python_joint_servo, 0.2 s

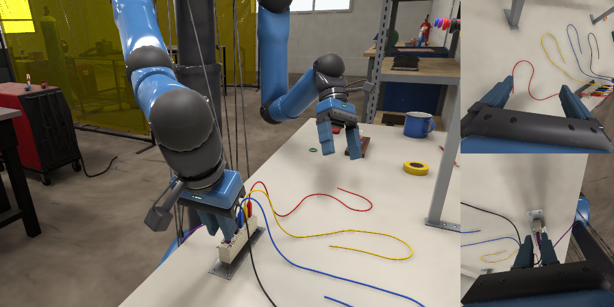R joints -2 57 36 17 -108 -130, 664 -139 92, -27 27 -92, -70 -71 0, 19. L joints 5 -3 133 11 -93 -161, 499 206 114, 60 -15 -79, 22 -91 34, 94. Torso joints 637. Camera 1099 -254 404, -89 27 -38, 30 95 -2
right.servo_j([-0.026, 1.003, 0.623, 0.296, -1.893, -2.276])
right.gripper.move(0.019)
left.servo_j([0.080, -0.055, 2.314, 0.195, -1.621, -2.804])
left.gripper.move(0.094)
torso.move(0.637)

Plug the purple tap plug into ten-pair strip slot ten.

right.servo_j([-0.025, 1.006, 0.715, 0.227, -1.925, -2.276])
right.gripper.move(0.050)
